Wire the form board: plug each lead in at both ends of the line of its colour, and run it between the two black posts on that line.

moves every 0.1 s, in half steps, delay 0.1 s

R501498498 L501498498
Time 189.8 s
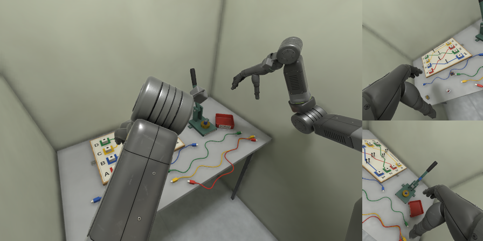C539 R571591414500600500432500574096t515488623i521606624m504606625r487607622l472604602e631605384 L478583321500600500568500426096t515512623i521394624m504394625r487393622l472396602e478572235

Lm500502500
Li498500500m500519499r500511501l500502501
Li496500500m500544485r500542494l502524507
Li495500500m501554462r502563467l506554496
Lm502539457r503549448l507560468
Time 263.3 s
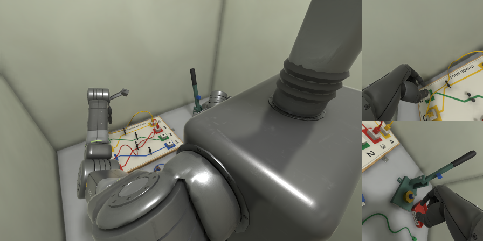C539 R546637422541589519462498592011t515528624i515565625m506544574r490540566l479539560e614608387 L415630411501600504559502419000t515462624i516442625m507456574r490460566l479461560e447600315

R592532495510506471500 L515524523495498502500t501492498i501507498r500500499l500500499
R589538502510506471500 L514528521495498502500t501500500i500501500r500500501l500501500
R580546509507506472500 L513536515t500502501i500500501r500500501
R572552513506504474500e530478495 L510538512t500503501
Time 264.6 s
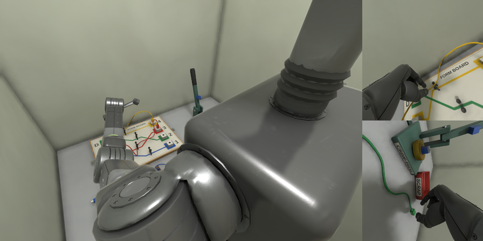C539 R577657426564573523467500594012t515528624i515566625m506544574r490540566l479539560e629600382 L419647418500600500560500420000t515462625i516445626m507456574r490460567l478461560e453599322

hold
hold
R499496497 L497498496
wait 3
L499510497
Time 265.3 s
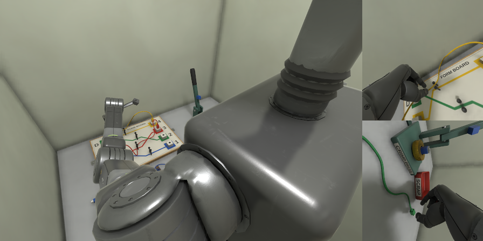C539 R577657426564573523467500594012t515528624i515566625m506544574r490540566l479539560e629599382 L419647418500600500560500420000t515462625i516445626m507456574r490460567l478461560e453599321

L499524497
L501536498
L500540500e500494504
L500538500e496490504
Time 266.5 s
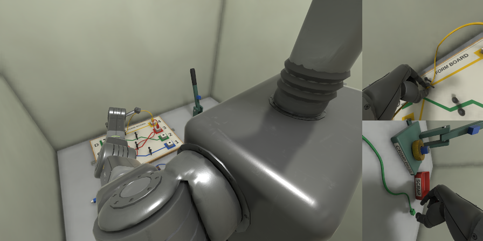C539 R577657426564573523467500594012t515528624i515566625m506544574r490540566l479539560e629600382 L419657418500600500560500420005t515468625i516439626m507456574r490460567l478461560e454598323

L503434495
L503420490
L506416487
L507424486
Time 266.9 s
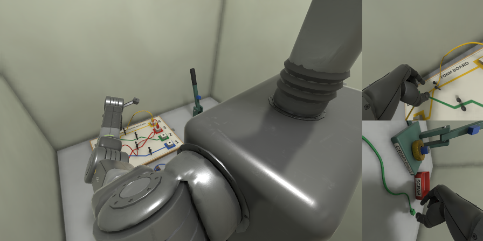C539 R577657426564573523467500594012t515528624i515566625m506544574r490540566l479539560e629600382 L420641416500600500560500420012t515472625i515434626m507456574r490460567l478461560e449598319

L507440486
L505466489
hold
hold
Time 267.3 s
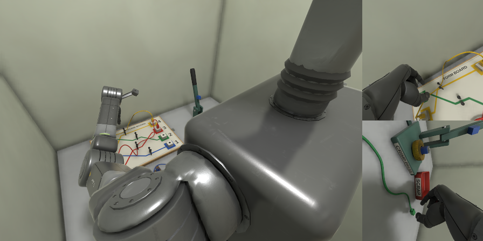C539 R577657426564573523467500594012t515528624i515566625m506544574r490540566l479539560e629600382 L421633415500600500560500420012t515472625i515434626m507456574r490460567l478461560e447598318

hold
L519492480499502502500
L539486462497504505500
L558488446493508514500
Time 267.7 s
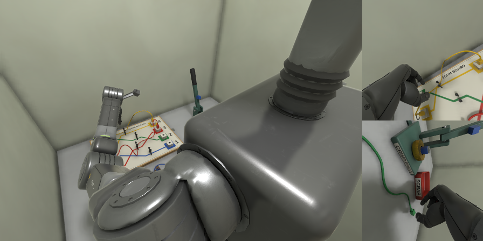C539 R577657426564573523467500594012t515528624i515566625m506544574r490540566l479539560e629600382 L426632409497600499559501419012t515472625i515434626m507456574r490460567l478461560e447601314

L572490437491514522500e496534458
L581498433489518526500e498532459
L583504432486518529500e503528463
L588510432486520529500
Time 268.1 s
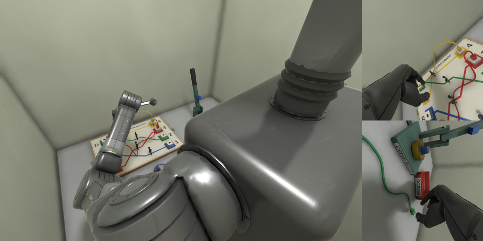C539 R577657426564573523467500594012t515528624i515566625m506544574r490540566l479539560e629599382 L443632395476597492547505412012t515472625i515434626m507456574r490460567l478461560e447608305

L588512432486520529500
L587518434486518529500
L589522435486518529500
L584526439485520530500
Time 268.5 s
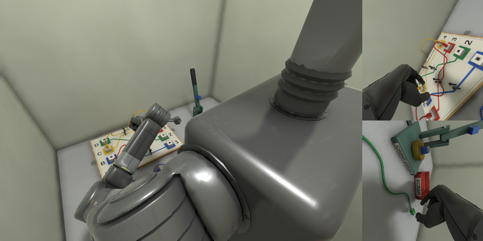C539 R577657426564573523467500594012t515528624i515566625m506544574r490540566l479539560e629599382 L459635383457589489535505406012t515472625i515434626m507456574r490460567l478461560e450614300

L581528445485520530500e521514499
L577532449486518529500
L572534455487516527500
L569544456491512518500
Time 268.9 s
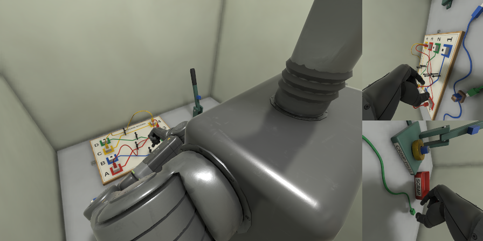C539 R577657426564573523467500594012t515528624i515566625m506544574r490540566l479539560e629599382 L476641372436576488521502402012t515472625i515434626m507456574r490460567l478461560e456617300

L565552459496506509500
L549556469
L534556481e522516491
L518548491
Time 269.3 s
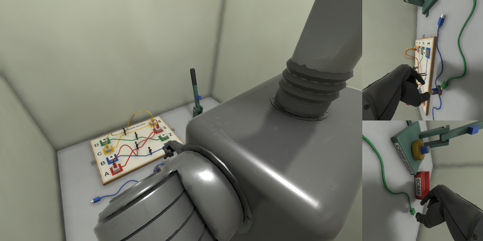C539 R577657426564573523467500594012t515528624i515566625m506544574r490540566l479539560e629600382 L487653365433573488518501402012t515472625i515434626m507456574r490460567l478461560e463622297

L504534497
L498518499
L498506499
hold
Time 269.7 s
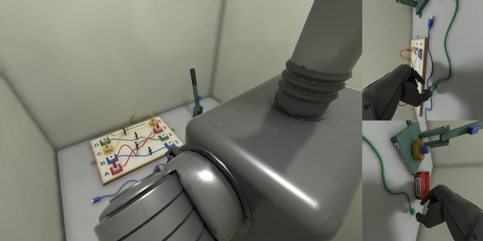C539 R577657426564573523467500594012t515528624i515566625m506544574r490540566l479539560e629600382 L488658365433573488518500402012t515472625i515434626m507456574r490460567l478461560e464623296

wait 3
L497500501
hold
L497498501
L497498501
hold
R500498500
R510502503 L498502499500502500500
R520508505500498500500 L496506498
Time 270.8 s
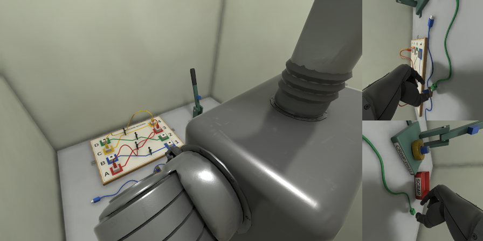C539 R578657426564573523467500594012t515528624i515566625m506544574r490540566l479539560e630599382 L488658365433573488518500402012t515472625i515434626m507456574r490460567l478461560e464623296

R524516505 L496514498
R522524504498498499500 L498522499498502499500
R514526503 L498526499
R506524501 L498524499500500500500
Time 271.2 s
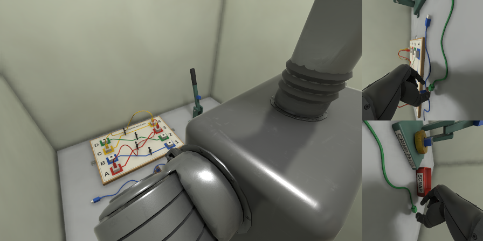C539 R583662428564573523465501594012t515528624i515566625m506544574r490540566l479539560e633597381 L488663365433573488517499401012t515472625i515434626m507456574r490460567l478461560e464624295

R502518501 L498518499
R498512499 L498512499
R498506499 L498506499
hold
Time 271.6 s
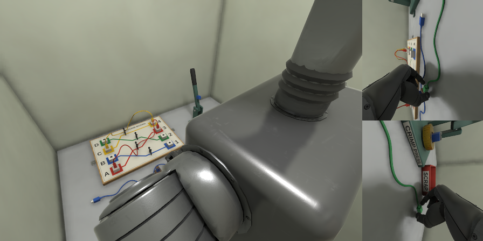C539 R583666427564573523465501594012t515528624i515566625m506544574r490540566l479539560e632598380 L488666365433573488517500401012t515472625i515434626m507456574r490460567l478461560e465624294

hold
Rt500503500i500498500 Lt500495500i500504500
Rt500505500i500495500 Lt500493500i500506500
Lt500493500i501507500
Rt500504500i500495500 Lt500494500i501507500
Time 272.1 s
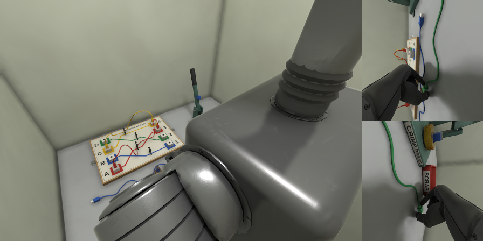C539 R583666428564573523465501594007t515531624i515563626m506544574r490540566l479539560e632598380 L488666365433573488517500401005t515467625i515438626m507456574r490460567l478461560e465624294

Rt500503500i501495500 Lt500494500i501507500
Rt500503500i501495500 Lt500495498i500506498r500500499
Rt500499500i500498499 Lt501491496i501510496m500500498r500500497l500500498
Rt500504499i501494498m500500499r500500499l500500499 Lt501490496m500500497l501500497
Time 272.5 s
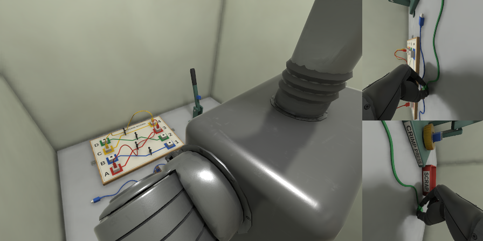C539 R583666428564573523465501594003t515534624i516559626m506544574r490540566l479539560e632598380 L488665365433573488517500401001t515465625i516441626m507456574r490460566l478461560e465624294

Rt501509497i502491497m500500497r500500497l501500497 Lt501494498i501505498m500500497r500500497
Rt501507498i501495499 Lm500500497r500500497l501500498
Rt500505499i500496499m500500497r500500497l501501497 Li501506498m500500497r500500497l500500498
Rm500500497r500500497l500500497 Lm500500497l500500498
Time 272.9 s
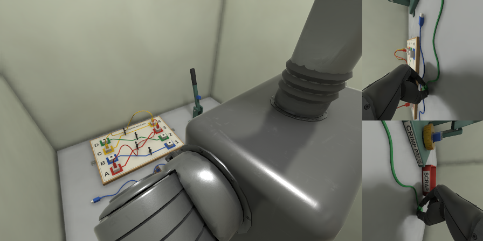C539 R583666428564573523465501594002t515534624i516558626m506544571r490540563l479539557e632598380 L488666364433573488517500401001t515465624i516441626m507456570r490460562l479460556e465624294

Rm500500497l500500498
Rt501505498m500500497r500501498l500501498 Lm500500498r500499499l500499498
hold
hold
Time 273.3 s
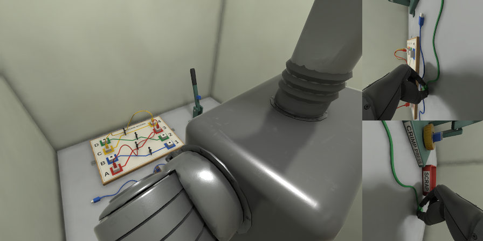C539 R583666428564573523465501594002t515534624i516558626m506544568r491541560l479540554e632598380 L488666365433573488517500401001t515465624i516441626m507456567r490459560l479460554e465624294

Rm500500499r499501499 Lr500499499
hold
R497500501
hold
hold
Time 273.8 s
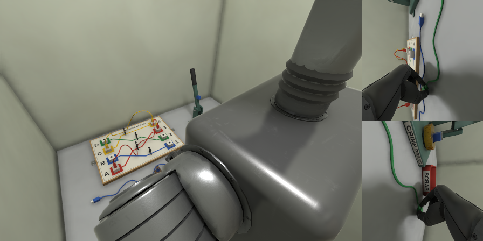C539 R583666428564573523465501594002t515534624i516558625m506544567r490541559l479540554e632598380 L488665364433573488517500401001t515465624i516441626m507456567r490459559l479459553e465624294

R490486497t501507498i501494498m500500499 L497480501
R482470491t501508498i501493497m500500498r500501498l500501499 L496458500
R473454487t501505499i501496499 L491438500e486488515
R466444483r500500499 L487424498e480484517
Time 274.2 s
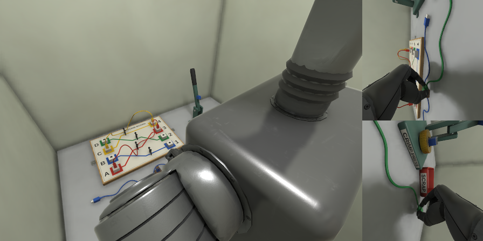C539 R579659426564573523465500594002t515534624i516558625m507544565r490542558l478541553e631598381 L487655365433573489517500401001t515465624i516441626m507456567r490459559l479459553e463623295

R456434480499500502500m500500501 L479408496501498494500e475482514
R446426478499500506500r500500501l501499501 L470400494504496488500t501493498e469480509
R438420476496500513500 L455400491504494484500e462480501
R434418476492498521500t501506499i500494498 L444404487505494480500t501492498i501508498m500500499r499499499e458480495
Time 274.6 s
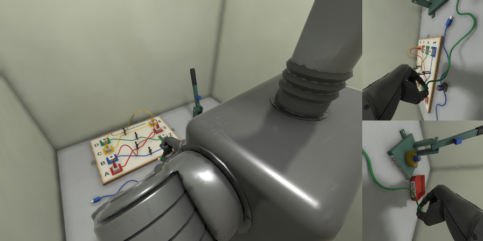C539 R569645421560577522465500594002t515534624i516558626m507544566r490542559l479541553e627600383 L481637363439579489519501402001t515465624i516441626m507456567r490459559l479459553e456619297

R429424476490498524500t501507498i500493497m500500499r500500499l500500499 L435414487507494477500t501491497i502509497m500500498r499499498l500499499e456480485
R427430477489498526500t501504499i500495498 L428424488507492477500t501490497i502511497m500499497l500499498e457480478
R431442481489498521500 L431442490506492479500t501489497i502512496r500499498e462484477
R443456485491500518500e452516521 L439458492504494482500t501488496i501513495
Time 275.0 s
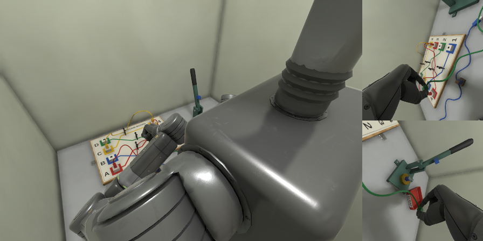C539 R554631416544588517463500593002t516534624i516558625m507544565r490542558l478541553e618605387 L467621361454588490524502403001t515465624i516442626m507455564r490457557l478458552e446615292

R446462487493500519500i501496499m500500501r500500501l500500501e463474551 L443466494504496484500
R438458485492498521500e466444572 L428466495506496483500t501490497i501509497m500500499r500500499
R423454484489498526500t501506498i501495498e451450567 L405466497507492477500t501494498i501505498
R412456483487500530500t501507498i501493498m500500499r500501499l501500500e441472546 L392472502509492473500m500501501r500500501l501500501
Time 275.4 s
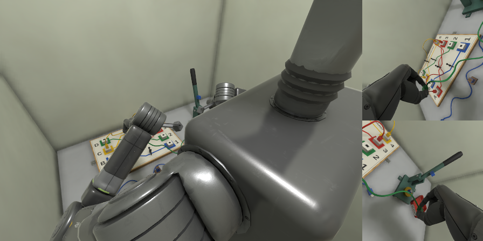C539 R539622413530595512462500593002t516534624i516558625m507544566r490542559l478541554e608598399 L452614360468594492529502404002t515465624i516441626m507455563r490457556l478458551e439611285

R410464484487500530500t500505499i500496499l501500499e438498525 L387480506509492473500t501493498i501507498m500501502r500501502
R412470487487498530500 L388488513508492475500t501494498i501506498
R420478494488498528500t501504499m500500501 L393494522508492475500
R427486499489498526500r500500501l500500501 L399500532508492475500i501507498m499500501l500501501
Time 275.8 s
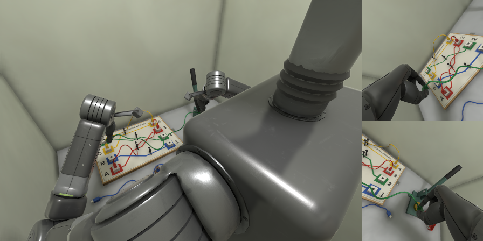C539 R520616410509600503462501592002t515534624i516559625m507544565r490542558l479541553e595599402 L429612364488599497534501406001t515465624i516441625m507456565r490458558l479459552e433607279

R428490502493500523500 L394504537507492477500t501492498i501508498
R432492502495500515500 L400506544507494481500t501491497i502510497m500500499r500499499l500500499
R436496506 L409510553505496489500t501490497i502511496m500499498r500499498
R445500515 L419512564t501489497i502512496
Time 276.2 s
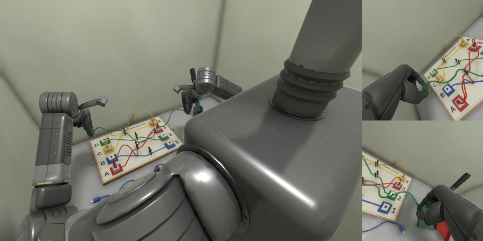C539 R504615411497600498461501592002t516534624i516559625m507544566r490542559l479541554e584602402 L408614374503600501538500408001t515465624i516441625m506455564r490457557l478459552e431602285

R454504520502500501500 L426510572502500501500t501488497i501512496l500499499
R467504521t500504499 L441508569
R476504521 L453506562
R485502517 L467504548r500499499
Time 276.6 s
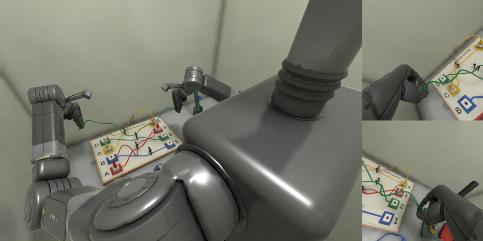C539 R495616416497600498461501592002t516534624i516559625m507544566r490542559l479541554e577602402 L394616389504600501538500408001t515464624i516441625m506455563r490457557l478458551e430594298

R489502513 L478502536
R495500506 L489500521
Lt501491497i502510497m500500499
Lt501495498i501506498
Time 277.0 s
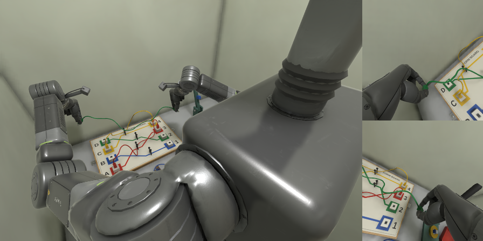C539 R494617418497600498461500592002t516534624i516559625m507544566r490542559l479541554e576602402 L390617394503600501538500408001t515464624i516441626m506455563r490457556l478458551e430590304

L503498499m500501501r500501501l501501501
Lm500501503r500501502l501501502
Lr500501502
Lm500500502
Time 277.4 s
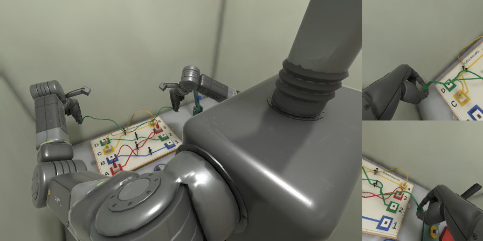C539 R494617418497600498461500592002t516534624i516559625m507544566r490542559l479541554e577602402 L390617394503600501538500408001t515465624i516441625m506456565r490458558l479459553e430590304

R504498497 L504496497
L505496498
hold
hold
hold
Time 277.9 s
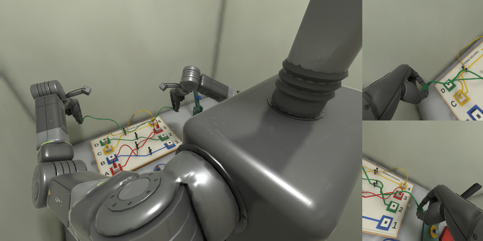C539 R494617418497600498461500592002t516534624i516559625m507544566r490542559l479541554e577602402 L391617394503600501538500408001t515465624i516441625m506456566r490458558l479459553e430591304

R501496498 L501496498
hold
Re496502509 Le496506503
R503496499e494510513 L501496498e495514506
R503496499e489518513 Le492520507
Re485520513 L503492499e492520507
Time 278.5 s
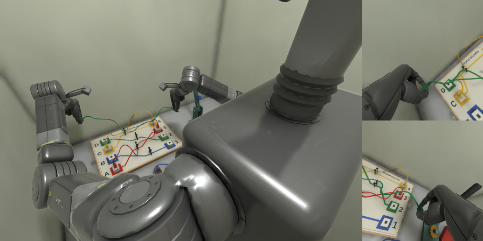C539 R494616418497600499461500592002t516534624i516559625m507544566r490542559l479541554e576604404 L391617394503600501538500408001t515465624i516441625m506456566r490458558l479459553e429593305

Re482524513 Le489522508
Re480526513 Le489524508
Re479526514 Le488526510
Re479524516 Le488524510
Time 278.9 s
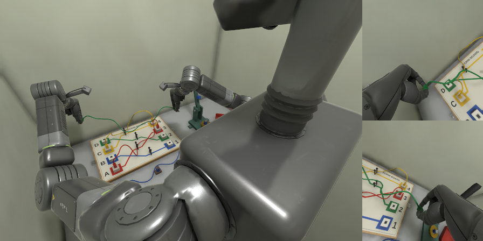C539 R494616418497600499461500592002t516534624i516559625m507544566r490542559l479541554e572609407 L391616394503600502538500408001t515465624i516441625m506456566r490458558l479459553e427599306

Re479524516 L501498498e488524510
Re487510521 Le490522511
R501498498e497494528 Le491518509
Re503488526 L501498498e492516507
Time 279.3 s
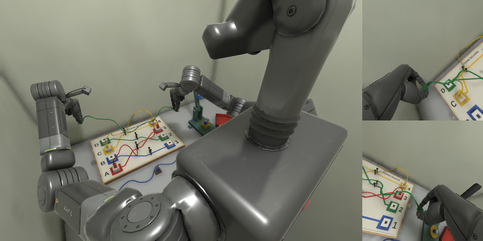C539 R494616418497600499461500592002t516534624i516559625m507544566r490542559l479541554e569612412 L391616394503600502538500408001t515465624i516441625m506456566r490458558l479459553e425604308

R503500499e502490519 Le495512506
Re502494510
hold
hold
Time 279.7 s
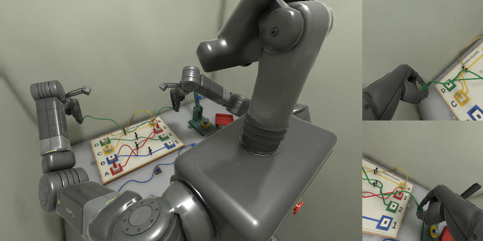C539 R494616418497600499461500592002t516534624i516559625m507544566r490542559l479541554e569610414 L391616394503600502538500408001t515465624i516441625m506456566r490458558l479459553e424606308

hold
hold
R500502509e507494504 L502502510
R501504521e516488508 L503506521
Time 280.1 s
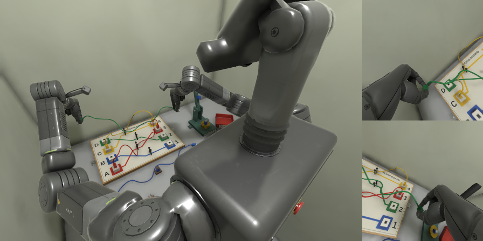C539 R494617419497600499461500592002t516534624i516559625m507544566r490542559l479541554e570610415 L390617395503600502539500408001t515465624i516441625m506456566r490458558l479459553e424605309

R501512530e524484510 L502512528
R503520530 L503518530500500500500
R501526530 L501526530
R501530525 L502530528
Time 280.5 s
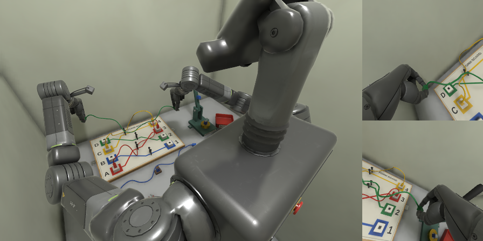C539 R494621426497600498461500592002t516534624i516559625m507544566r490542559l479541554e575608416 L391621402503600501538500408001t515465624i516441625m506456566r490458558l479459553e427604314

R501530521t500505499i501495499 L501528521
R501526516 L501526516
R501520512 L501522512
R501514507 L501516507
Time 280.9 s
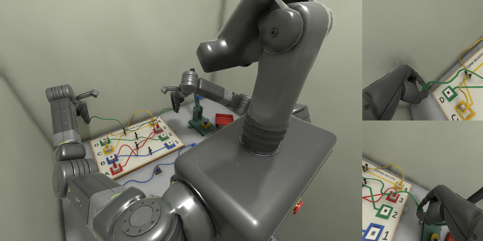C539 R494627430497600498461500592002t515534624i516559626m507544566r490542559l479541554e577610415 L390628406503600501538500408001t515465624i516441625m506456566r490458558l479459553e429605316

R501508503
hold
L501498498
hold
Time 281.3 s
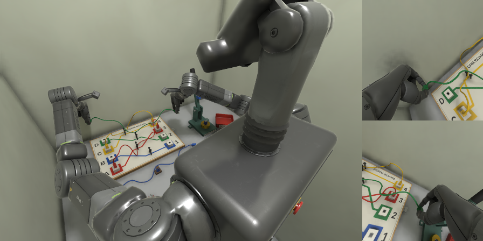C539 R494628430497600498461500592002t515534624i516559626m507544566r490542559l479541554e578611414 L390628407503600501539500408001t515465624i516441625m506456566r490458558l479459553e429605317

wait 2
R496500498 L497500496
R495504497 L495504497
R496510498 L496510498
R498516499 L501514498
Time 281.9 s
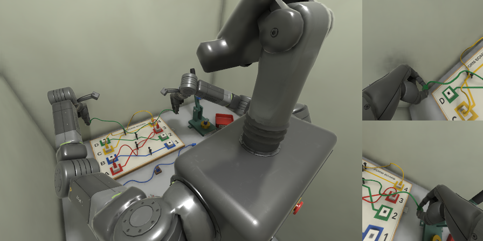C539 R493630430497600498461500592002t515534624i516559626m507544566r490542559l479541554e577612414 L390630407503600502539500408001t515465624i516441625m506456566r490458558l479459553e429605317

R501522498 L501522498
R502528496 L499526497
R500532496 L499532497
R496532496 L498532495
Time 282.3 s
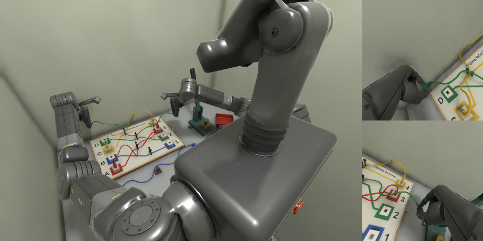C539 R493636430497600498461500592002t515534624i516559626m507544566r490542559l479541554e579614413 L389636406503600501539500408001t515465624i516441625m506456566r490458558l479459553e430608316

R488526492 L489526490
R482518487 L485518486
R486512484498498504500 L493512487502498496500
R494512486496498507500 L507512490504498493500
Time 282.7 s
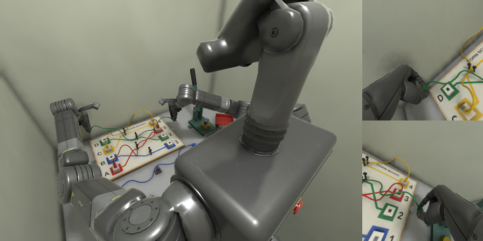C539 R490641428496600498461501592002t515534624i516559626m507544566r490542559l479541554e577617411 L387641404504600502539500408001t515465624i516441625m506456566r490458558l479459553e430610314

R497510487493498514500e522506496 L513508493509498487500
R498508490489496521500 L513508493512496481500
R496508489487494527500 L510508494514494476500
R493508487485492530500 L512510495514492471500
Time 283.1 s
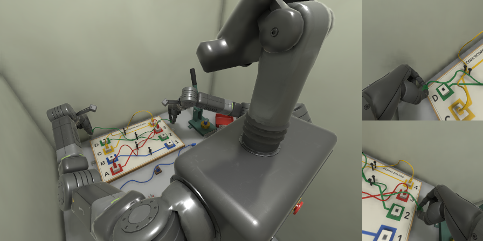C539 R488643426482598490458501591002t515534624i516559626m507544566r490542559l479541554e584619409 L390643404517598510542502409001t515465624i516441625m506456566r490458558l479459553e430614311

R491508487485492530500t502505498 L512510495514492471500
R491510487484492532500 L513512497516494472500
R488510487484492532500 L513510497516494472500
R488510487484492532500 L514510498517492471500
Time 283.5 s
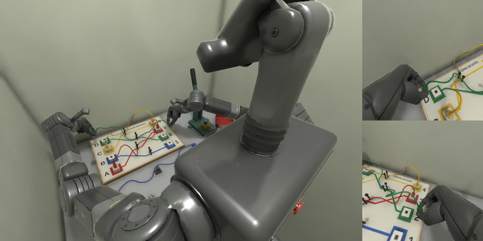C539 R485646422461589477452502588002t516534624i516559626m507544566r490542559l479541554e593623405 L394646404537590522547503412001t515465624i516441625m506456566r490458558l479459553e432617310

R488510487485494530500t500505499 L513510500516492472500
R487510487485494530500i500494498 L513514500514494471500
R487510487486494529500 L511510501513494473500
R489508490487494527500i501495498 L510510503513494478500
